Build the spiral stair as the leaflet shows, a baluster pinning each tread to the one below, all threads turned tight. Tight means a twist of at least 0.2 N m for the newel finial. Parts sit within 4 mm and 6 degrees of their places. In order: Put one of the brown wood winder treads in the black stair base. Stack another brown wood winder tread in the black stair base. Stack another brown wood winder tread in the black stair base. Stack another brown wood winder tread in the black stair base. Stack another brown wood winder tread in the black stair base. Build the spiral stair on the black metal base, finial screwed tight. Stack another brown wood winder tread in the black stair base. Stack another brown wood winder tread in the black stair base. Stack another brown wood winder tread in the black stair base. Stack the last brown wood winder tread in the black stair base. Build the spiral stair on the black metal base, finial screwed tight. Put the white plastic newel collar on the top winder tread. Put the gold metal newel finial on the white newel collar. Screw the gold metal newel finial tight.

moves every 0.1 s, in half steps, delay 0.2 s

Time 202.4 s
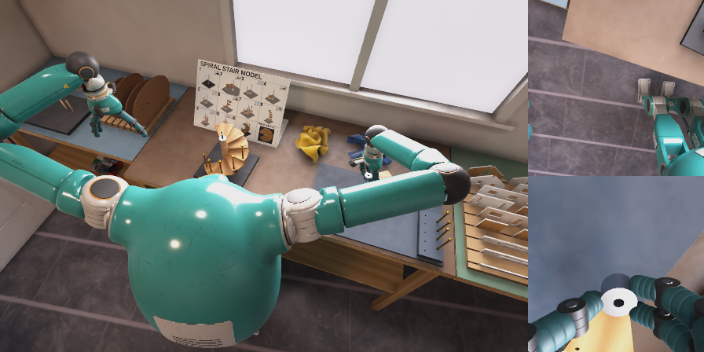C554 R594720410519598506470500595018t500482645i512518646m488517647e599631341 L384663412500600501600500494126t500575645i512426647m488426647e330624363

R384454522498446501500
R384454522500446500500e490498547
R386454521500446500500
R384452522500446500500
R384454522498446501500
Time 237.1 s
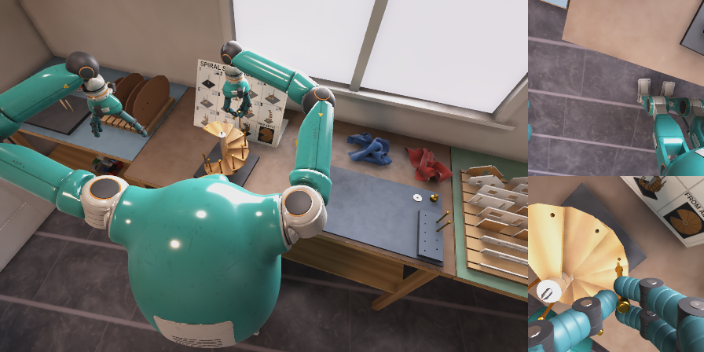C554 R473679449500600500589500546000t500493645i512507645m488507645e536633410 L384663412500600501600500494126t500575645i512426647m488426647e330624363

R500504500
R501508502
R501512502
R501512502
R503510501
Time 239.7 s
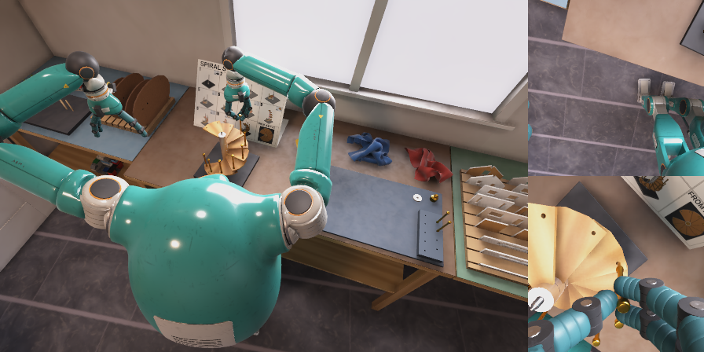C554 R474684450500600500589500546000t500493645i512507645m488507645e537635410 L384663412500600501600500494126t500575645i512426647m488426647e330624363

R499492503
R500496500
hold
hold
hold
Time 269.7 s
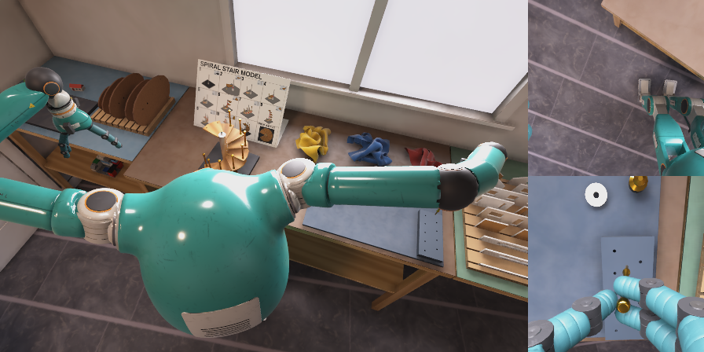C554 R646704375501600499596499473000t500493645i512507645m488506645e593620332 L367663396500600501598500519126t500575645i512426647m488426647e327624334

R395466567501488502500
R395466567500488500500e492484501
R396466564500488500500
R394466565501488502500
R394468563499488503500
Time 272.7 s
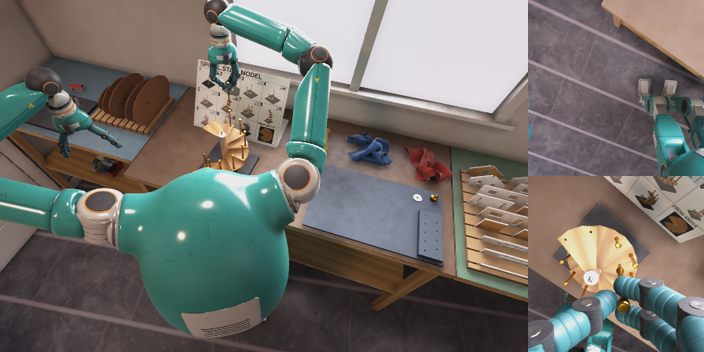C554 R463651454500600499592500539000t500493645i512506645m488506645e532610424 L367663396500600501598500519126t500575645i512426647m488426647e327623334

R471564509500494500500
R483560507500494500500
R488546502
R494530500
R498520501
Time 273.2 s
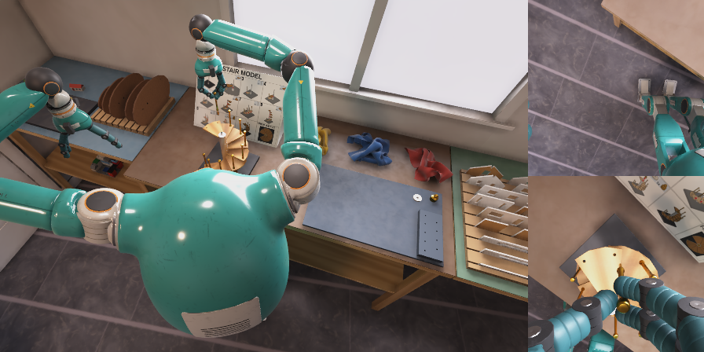C554 R453664456501600500590500544000t500493645i512506645m488506645e521617428 L367663396500600501598500519126t500575645i512426647m488426647e327623334

R500512500
R500510500
hold
hold
hold
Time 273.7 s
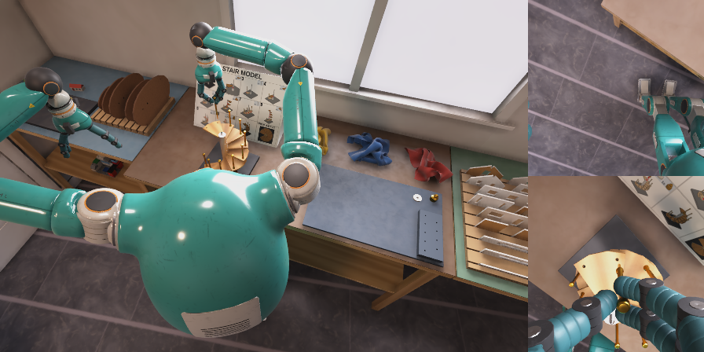C554 R452670456500600500589500545000t500493645i512506645m488506645e521620429 L367663396500600501598500519126t500575645i512426647m488426647e327623334

R498504501
R496508501
R496510501
R497508503
R497508503
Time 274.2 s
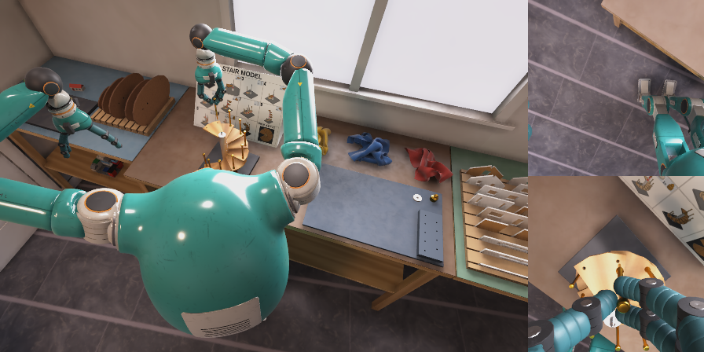C554 R451671456500600500589500545000t500493645i512506645m488506645e521620429 L367663396500600501598500519126t500575645i512426647m488426647e327623334

R496506501
R498504501
hold
hold
hold
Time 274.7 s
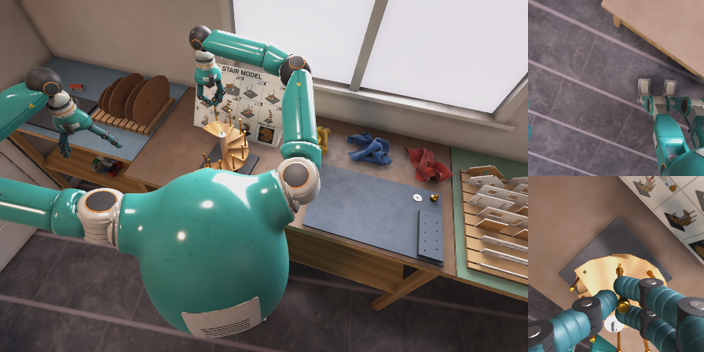C554 R451672457500600500589500545000t500493645i512506645m488506645e520621430 L367663396500600501598500519126t500575645i512426647m488426647e327623334

hold
R501502497
R501506497
R502508499
R502512499e504498500
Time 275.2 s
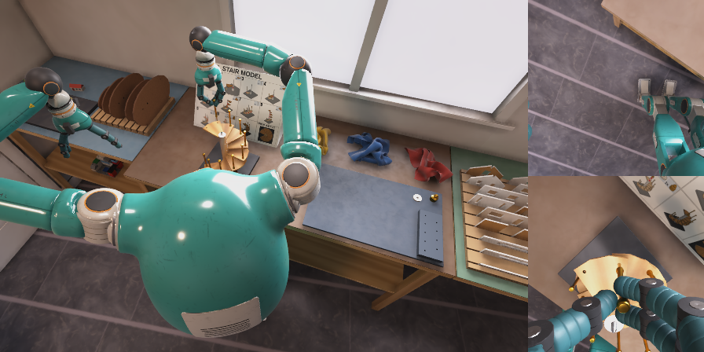C554 R451673457500600500589500545000t500493645i512506645m488506645e520621430 L367663396500600501598500519126t500575645i512426647m488426647e327623334

R501514497
R499510498
hold
R500500500
hold
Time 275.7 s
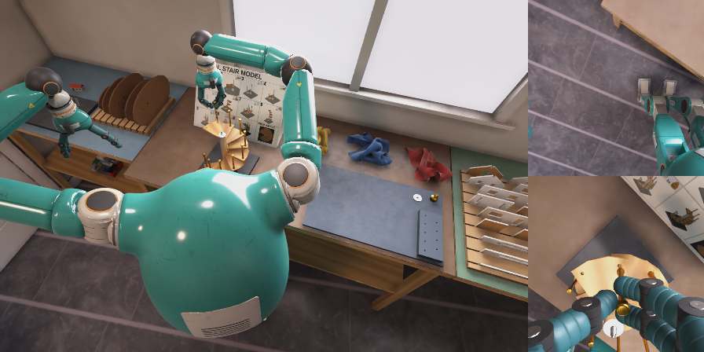C554 R451676456500600500589500545000t500493645i512506645m488506645e521622430 L367663396500600501598500519126t500575645i512426647m488426647e327624334

hold
R501494502
R501490502
R501488502
R499490503
R499492503
R498494501
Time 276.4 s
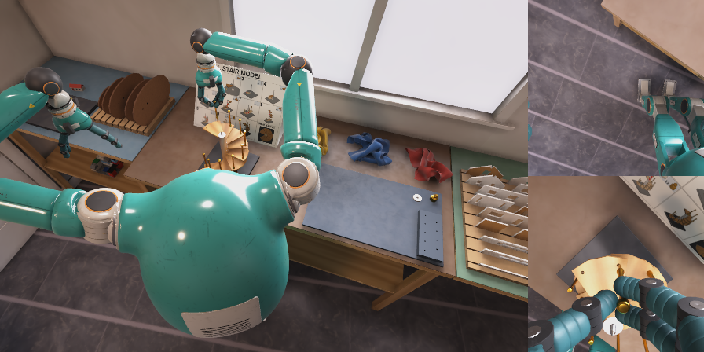C554 R451674457500600500589500545000t500493645i512506645m488506645e521621430 L367663396500600501598500519126t500575645i512426647m488426647e327624334

hold
hold
hold
hold
hold
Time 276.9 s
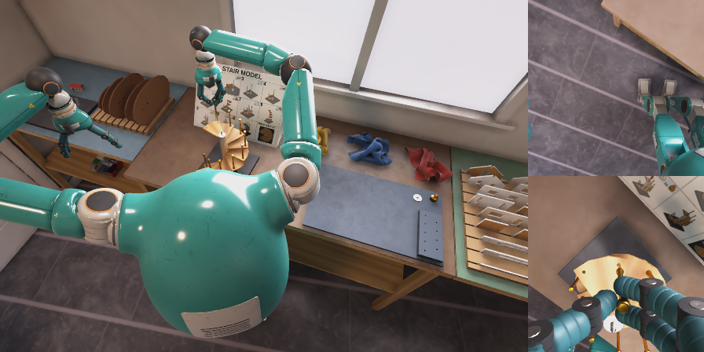C554 R451672457500600500589500545000t500493645i512506645m488506645e520621430 L367663396500600501598500519126t500575645i512426647m488426647e327624335

hold
hold
hold
R497502499
hold
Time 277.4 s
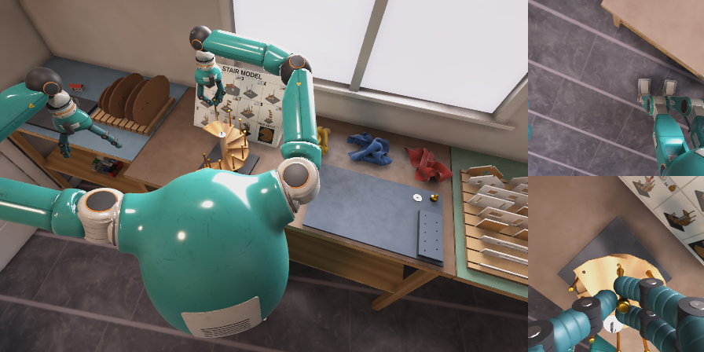C554 R451673457500600500589500545000t500493645i512506645m488506645e520621430 L367663396500600501598500519126t500575645i512426647m488426647e327624335

hold
R498500501
hold
hold
hold
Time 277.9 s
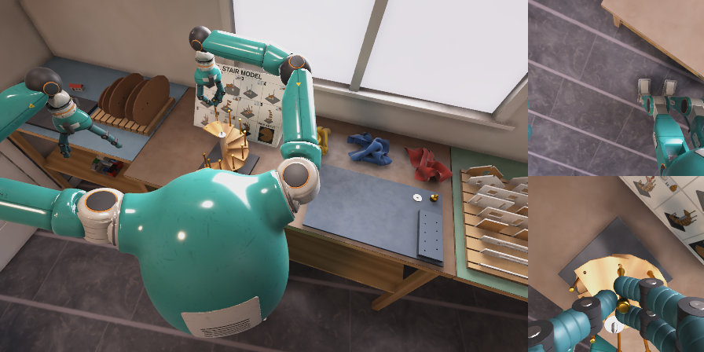C554 R450673457500600500589500545000t500493645i512506645m488506645e520621430 L367663396500600501598500519126t500575645i512426647m488426647e327624334

R499502498
hold
R501504497
R501506497
R502512499
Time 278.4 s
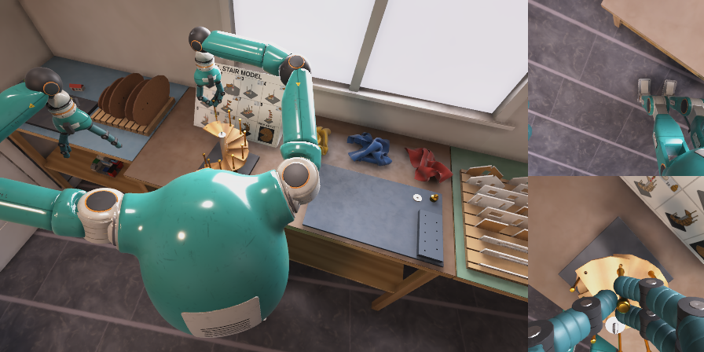C554 R450673457500600500589500545000t500493645i512506645m488506645e520621430 L367663396500600501598500519126t500575645i512426647m488426647e327624334

R500514500
R500510500
hold
hold
hold
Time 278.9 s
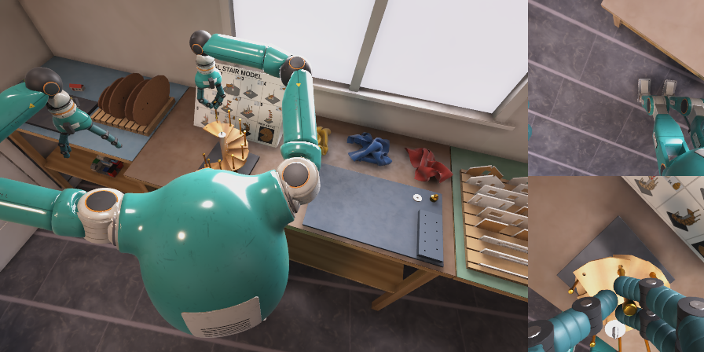C554 R450676456500600500589500545000t500493645i512506645m488506645e520622430 L367663396500600501598500519126t500575645i512426647m488426647e327624335

R500494500
R500488500
R499488503
R499490503
R498492501
R498494501
